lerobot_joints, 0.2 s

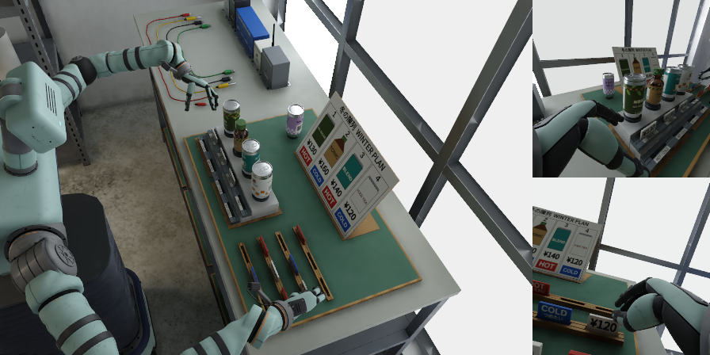R joints 38 80 -23 88 90 -26 41, 658 -410 63, 41 48 -77, 91 -26 32, 7, tips 14 41 102, 18 61 106, 3 60 105. L joints 47 73 -16 92 131 -70 36, 579 272 115, -18 -68 -71, -97 26 0, 74, tips 13 5 105, 18 -80 107, 4 -84 106. Torso joints 132. Base. Camera 357 -796 1089, 25 58 -78, 93 -35 4
{"right_j1.pos": 38.2, "right_j2.pos": 79.5, "right_j3.pos": -23.0, "right_j4.pos": 88.3, "right_j5.pos": 89.9, "right_j6.pos": -25.9, "right_j7.pos": 40.6, "right_grip.pos": 8, "right_thumb_x.pos": 14.3, "right_thumb_y.pos": 41.0, "right_thumb_z.pos": 101.8, "right_index_x.pos": 17.7, "right_index_y.pos": 60.8, "right_index_z.pos": 105.5, "right_middle_x.pos": 3.2, "right_middle_y.pos": 59.6, "right_middle_z.pos": 105.2, "left_j1.pos": 47.5, "left_j2.pos": 72.9, "left_j3.pos": -16.3, "left_j4.pos": 92.5, "left_j5.pos": 131.0, "left_j6.pos": -69.8, "left_j7.pos": 35.8, "left_grip.pos": 92, "left_thumb_x.pos": 12.9, "left_thumb_y.pos": 5.1, "left_thumb_z.pos": 104.7, "left_index_x.pos": 17.6, "left_index_y.pos": -79.9, "left_index_z.pos": 106.9, "left_middle_x.pos": 3.5, "left_middle_y.pos": -83.8, "left_middle_z.pos": 105.5, "t1.pos": 132.3, "forward.pos": 0.0, "left.pos": 0.0, "turn_left.pos": 0.0}

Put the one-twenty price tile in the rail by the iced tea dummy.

{"right_j1.pos": 38.3, "right_j2.pos": 79.5, "right_j3.pos": -23.1, "right_j4.pos": 88.4, "right_j5.pos": 89.5, "right_j6.pos": -26.0, "right_j7.pos": 41.1, "right_grip.pos": 8, "right_thumb_x.pos": 14.4, "right_thumb_y.pos": 41.1, "right_thumb_z.pos": 101.8, "right_index_x.pos": 17.7, "right_index_y.pos": 60.8, "right_index_z.pos": 105.5, "right_middle_x.pos": 3.2, "right_middle_y.pos": 60.1, "right_middle_z.pos": 105.6, "left_j1.pos": 47.5, "left_j2.pos": 72.9, "left_j3.pos": -16.3, "left_j4.pos": 92.5, "left_j5.pos": 131.0, "left_j6.pos": -69.8, "left_j7.pos": 35.8, "left_grip.pos": 93, "left_thumb_x.pos": 13.0, "left_thumb_y.pos": 5.2, "left_thumb_z.pos": 104.7, "left_index_x.pos": 17.9, "left_index_y.pos": -83.9, "left_index_z.pos": 105.7, "left_middle_x.pos": 3.6, "left_middle_y.pos": -84.0, "left_middle_z.pos": 105.5, "t1.pos": 132.3, "forward.pos": 0.0, "left.pos": 0.0, "turn_left.pos": 0.0}
